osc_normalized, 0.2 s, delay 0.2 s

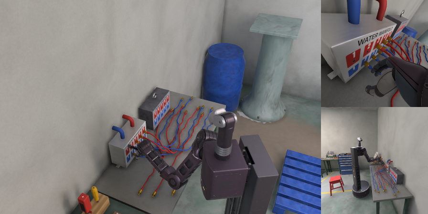R 418 -458 89, 36 5 -93, -30 -94 -16, 33, tips 12 17 104, 20 62 105, 5 63 105, -9 34 54, -18 34 49. Base. Camera 368 852 1508, -6 -78 -62, -99 10 -3

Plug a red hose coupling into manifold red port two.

[-0.016, 0.149, -0.005, -0.045, -0.011, 0.226, 0.18, 0.000, 0.000, 0.000, 0.000, 0.000, 0.000, 0.000, 0.000, 0.000, 0.000, 0.000, 0.000, -0.003, -0.003, 0.008, 0.000, 0.000, 0.000]
